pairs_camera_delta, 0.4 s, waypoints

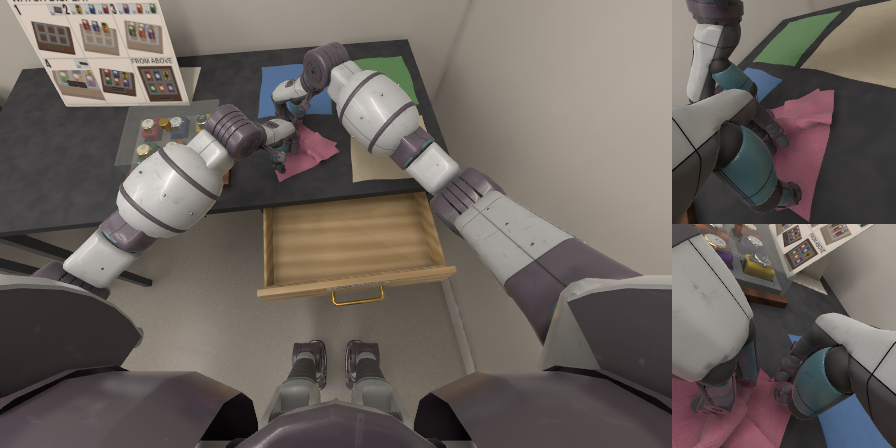R -132 -314 844, 0 40 92, -86 -46 20, 0, tips 22 52 150, 30 71 154, 6 69 153. L -144 -192 793, 1 39 92, -34 87 -36, 52, tips 21 -22 153, 30 -95 155, 5 -95 154. Base. Head 0 66. Camera 1522, 0 -41 -91

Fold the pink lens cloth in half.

R: position x=+0 y=+0 z=+0 thumb thumb_x=+2 thumb_y=+17 thumb_z=-7 index index_x=-1 index_y=-13 index_z=-5 middle middle_x=+1 middle_y=-4 middle_z=-2 | L: position x=+0 y=+1 z=+1 rotation rx=+0.0 ry=+0.0 rz=-0.1 grip=+11 thumb thumb_x=+0 thumb_y=+6 thumb_z=+0 index index_x=+0 index_y=-5 index_z=+0 middle middle_x=+0 middle_y=-5 middle_z=+0 | head pan=-0.2 tilt=+0.0
